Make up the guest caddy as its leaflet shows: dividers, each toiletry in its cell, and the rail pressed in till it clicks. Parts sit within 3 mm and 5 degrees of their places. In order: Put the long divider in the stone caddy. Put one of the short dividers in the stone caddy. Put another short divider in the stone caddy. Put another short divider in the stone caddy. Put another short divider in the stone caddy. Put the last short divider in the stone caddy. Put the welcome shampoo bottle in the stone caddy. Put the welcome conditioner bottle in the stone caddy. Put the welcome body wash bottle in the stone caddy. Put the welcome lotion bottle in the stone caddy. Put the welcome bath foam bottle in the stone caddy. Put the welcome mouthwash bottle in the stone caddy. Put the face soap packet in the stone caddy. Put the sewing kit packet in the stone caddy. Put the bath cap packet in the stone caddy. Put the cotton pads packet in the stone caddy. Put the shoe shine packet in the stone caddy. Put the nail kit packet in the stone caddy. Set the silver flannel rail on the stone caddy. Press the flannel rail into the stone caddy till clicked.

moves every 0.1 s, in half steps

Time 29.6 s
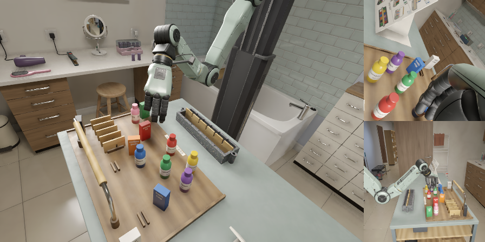C537 R489591379493600495497495400021t519536649i530576650m508577650r486549580e540585463

R446482478501470507500t500503499i500496499m500497499r500500499
R443484476500472509500t500501500i500499500m500499500r500499500
R441488475500472509500t500502500i500499500m500499500
R438492476500472509500t501506498i500498499m500498499r500500498
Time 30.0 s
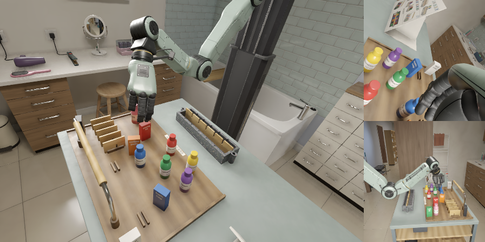C537 R475588373488599494520497402018t519538649i530574650m508575650r486548579e528575456

R436498477500472509500t500501500i500499500m501500500r500501500
R432510480498472508500i500501500m500499500r500500501
R431520482498472508500m500500501
R437530484498474508500
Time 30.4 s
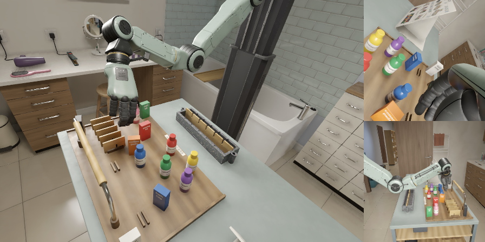C537 R460591368484598491542499409017t520539649i530574650m508575650r486548580e517564451

R441538489498476508500
R451546493497480507500
R460552495498482505500
R472554498498486505500
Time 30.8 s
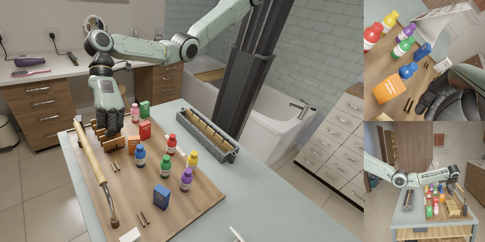C537 R450602367482597487556500417017t519538649i530574650m508574650r486548580e508553448

R485544500498490505500
R496530500498494504500
R500512500
hold
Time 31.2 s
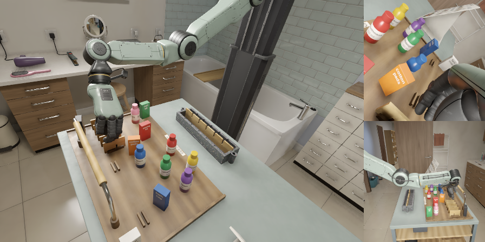C537 R448607366480597485559500419017t519538649i530574650m508574650r486548580e507550448

hold
hold
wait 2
R501500498
hold
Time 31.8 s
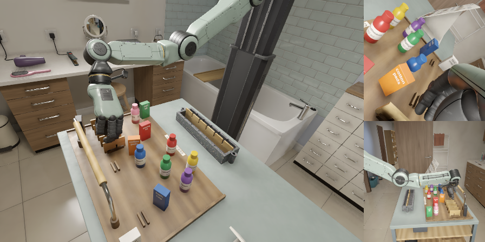C537 R449607366480597485559500419017t519538649i530574650m508574650r486548580e507550448

hold
hold
R503512499
R503524499
R501530498
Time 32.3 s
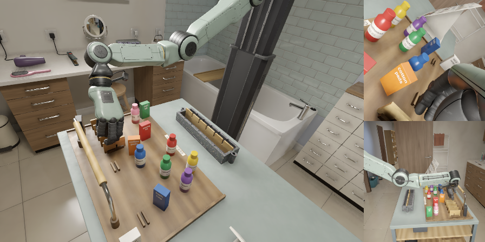C537 R449610366480597486559500419017t519538649i530574650m508574650r486548580e507550448

R500528500
R500520500
R500510500
R500502500500500500500
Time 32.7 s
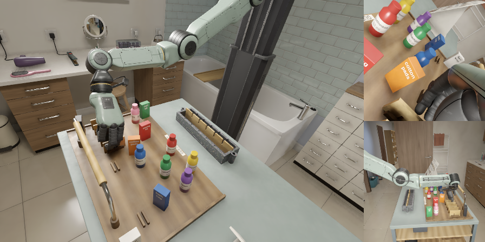C537 R449615366480597485559500419017t519538649i530574650m508574650r486548580e507550447

hold
hold
Rt500504500i500498500m500496500
Rt500505500i500496500m500495500
Rt500505500m500495500
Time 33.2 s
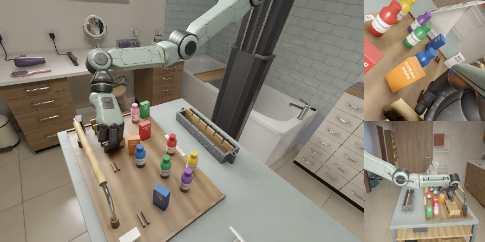C537 R449615366480597486559500419012t520541649i530572650m508571650r486548580e507550447

Rt500505500i500496500m500495500
Rt500504500i500496500m500495500
Rt500504500i500496500m500495500
Rt500500499i500496501m500499500
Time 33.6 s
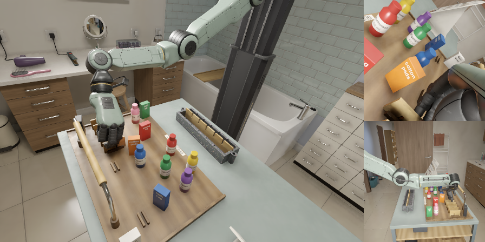C537 R449615366480597486559500419003t520545649i531568650m508567650r486548580e507550447

Rt500500499i500496500
R500502500t500504499i500499499m500497499
Rt501509498i499498498m499495498r500501498
Rt501514496i499497498m499493497r500500496
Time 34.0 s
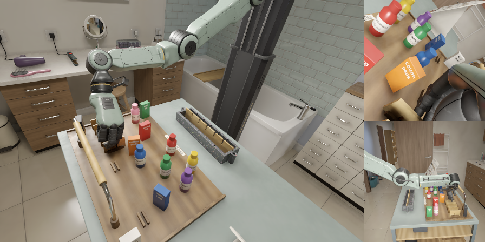C537 R449615366480597486559500419002t520545649i531566650m508566650r486548580e507550447

Rt501515496i499495498m499493497
Rt501514496r500500496
Ri499494498r500500497
Rm500492496r500500497
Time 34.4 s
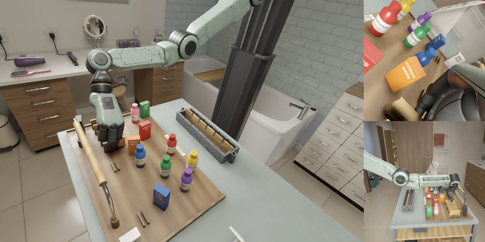C537 R449615366480597486559500419000t519547649i531566650m508566651r486548574e507550447

Rr500501497
hold
R500490500r500501497
R500474500
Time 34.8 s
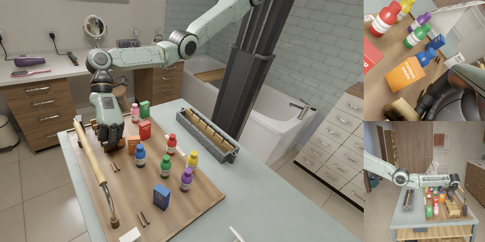C537 R449614366480597486559500419000t520547649i531566650m509566650r486549571e507550447

R502456501r500501497
R508442502
R521438503
R536444508r500501499
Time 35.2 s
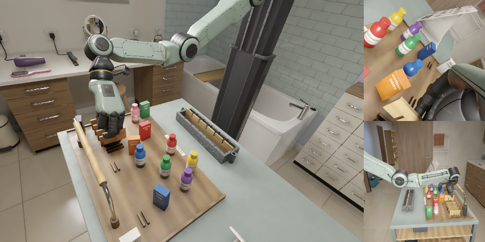C537 R451602366480597485559500419000t520547649i531566650m509566650r486550568e509553448

R546448510
R560456512501502498500
R572466511
R583472511
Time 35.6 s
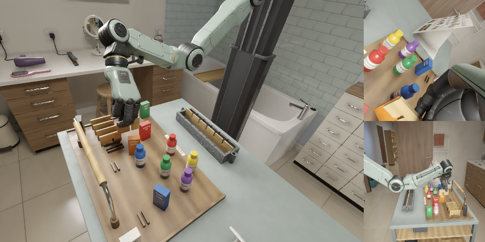C537 R464592369480597485558500418000t520547649i531566650m509566650r486551568e517563451

R592476511501502498500
R599482510
R601486509
R603490505499500497500
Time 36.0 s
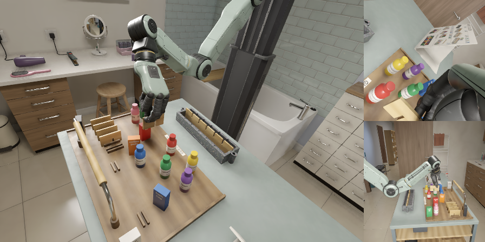C537 R485587371479597485557500418000t520547649i531566650m509566650r486551568e529574453

R604496504
R604502504500500496500
R602508503
R601514505
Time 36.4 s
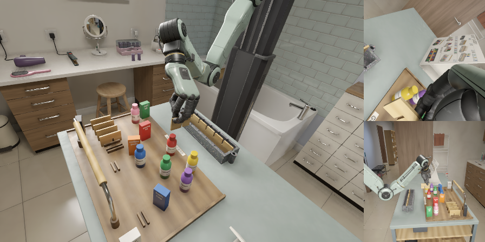C537 R508587372481597484556498417000t520547649i531566650m509566650r486551568e542583457

R600518506499498497500
R600522508
R599528510
R594530510
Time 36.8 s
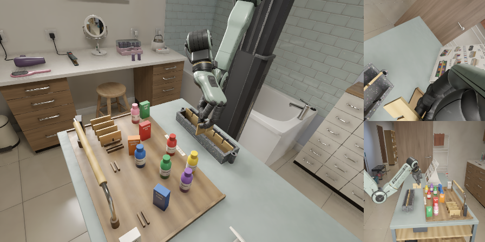C537 R531592374481597484557497418000t520547649i531566650m509566650r486551568e555590463

R588530509
R575528508
R554522507499500497500
R531516505
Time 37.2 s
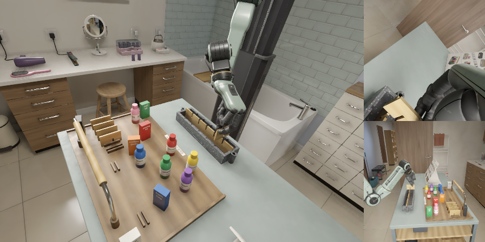C537 R548598376482597484557497418000t520547649i531566650m509566650r486551568e564594470

hold
R502502501498498499500
hold
hold
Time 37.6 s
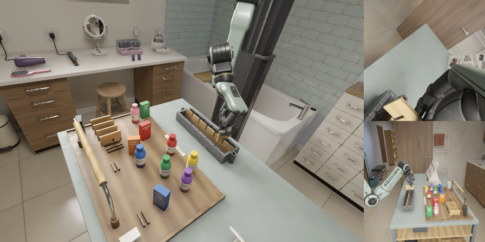C537 R549599376482597483557496418000t520547649i531566650m509566650r486551568e565594472

R501506503500496504500
R503514503498492508500
R503518503496494509500
R501518503494498508500
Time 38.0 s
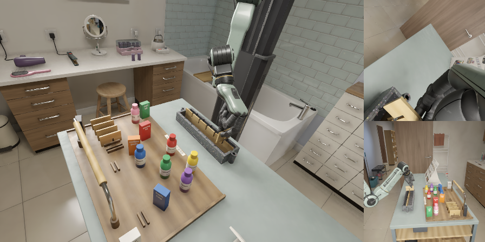C537 R549601377479596481560497420000t520547649i531566650m509566650r486551568e566595474

R502516501
R502512501
R503508503
R503504503
